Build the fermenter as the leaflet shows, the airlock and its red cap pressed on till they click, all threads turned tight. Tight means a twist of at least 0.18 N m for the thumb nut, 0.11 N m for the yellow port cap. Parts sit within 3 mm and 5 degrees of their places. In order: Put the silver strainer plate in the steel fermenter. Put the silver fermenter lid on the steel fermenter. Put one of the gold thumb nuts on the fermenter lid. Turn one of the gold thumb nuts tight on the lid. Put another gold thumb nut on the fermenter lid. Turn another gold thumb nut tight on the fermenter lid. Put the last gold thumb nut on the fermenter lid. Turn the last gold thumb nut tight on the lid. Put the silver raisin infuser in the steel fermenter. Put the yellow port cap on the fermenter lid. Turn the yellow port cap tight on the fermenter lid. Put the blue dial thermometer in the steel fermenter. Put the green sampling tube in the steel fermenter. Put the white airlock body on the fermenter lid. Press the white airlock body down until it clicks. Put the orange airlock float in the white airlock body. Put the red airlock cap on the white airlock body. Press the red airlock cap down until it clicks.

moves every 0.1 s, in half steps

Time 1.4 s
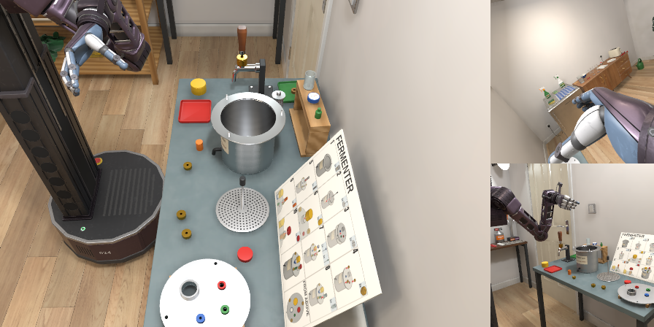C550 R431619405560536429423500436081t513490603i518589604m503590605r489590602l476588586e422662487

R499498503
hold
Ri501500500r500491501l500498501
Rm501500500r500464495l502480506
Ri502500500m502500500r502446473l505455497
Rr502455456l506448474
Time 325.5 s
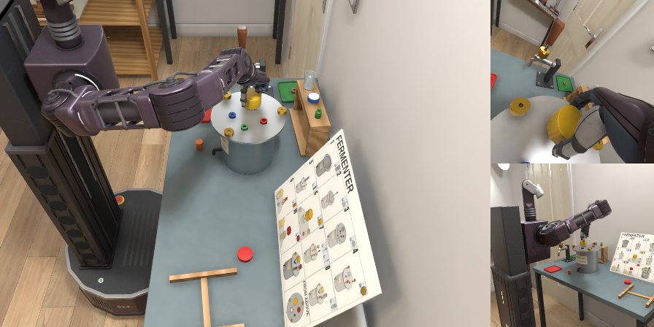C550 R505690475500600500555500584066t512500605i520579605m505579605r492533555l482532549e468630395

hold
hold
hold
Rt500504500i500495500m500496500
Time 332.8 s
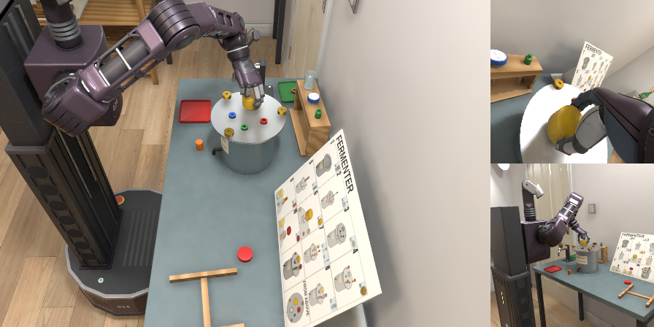C550 R505690475500600500551500414049t511507604i520569605m504569605r492534548l482534543e462615443

R501500502500496500500t501503500i500499500m500499500
R501500502500490500500t500498500i500501500m500501500
R501500502500480500500t500496500i500504500m500504500e507500479
R499500503501446502500t500494500i500507500m500507500r500500501l500500501e521506439
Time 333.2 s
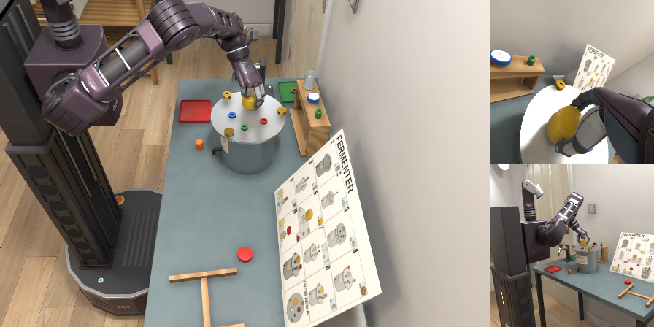C550 R505690475500600500557500418053t511505604i520571605m504570606r492534548l482534543e462615442

R499500503501410502500t501493500i500508500m501510500r500499503l500500503
R498500501500386500500t501496500m501507500l500499503
R496498502500380500500m501503500r500500505l500499505e510500393
R495500503500380500500t501501500e524540371
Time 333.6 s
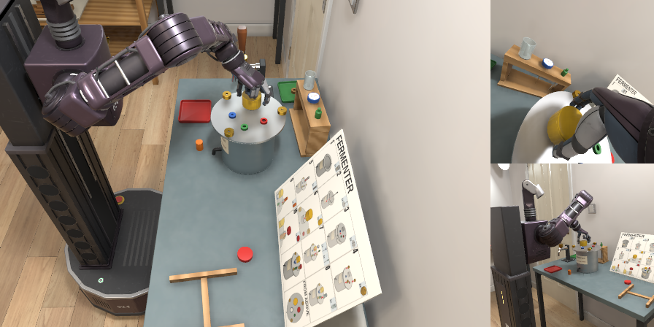C550 R505690475499600500596501472067t512499604i520579605m505579606r492533551l482533547e465614424

R498500501501380502500e524560366
R502500499500384500500r499500502
R500498500502384499500l500500501
R499500503502392499500
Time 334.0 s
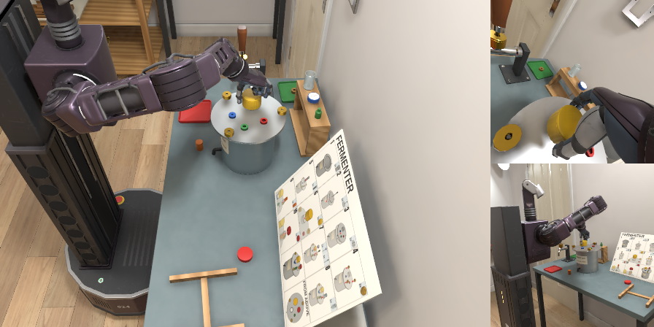C550 R505691475499600499586501551066t512500604i520579605m505579606r492534555l482533549e468624402

R499498503503402501500r500500501
R499500503502422499500
R501500502502456499500
R499500503500484500500
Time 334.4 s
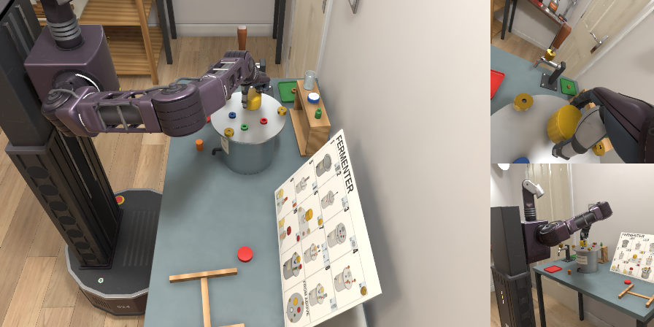C550 R505691475500600500551500586066t512500604i520579605m505579606r492534555l482533550e469632395

hold
hold
Rt500505500i500496500m500496500
R500500500499502498500
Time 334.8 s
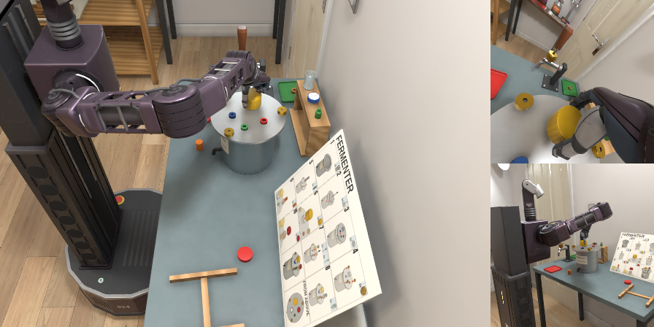C550 R505690475500600500548500588065t512501604i520578605m505578606r492534555l482533550e469632395

R498500501499504498500t500505500i500496500m500495500
Rt500505500i500496500m500495500
R496498502498504501500t500505500i500496500m500495500
R498498501498504501500t500501500i500496500m500495500
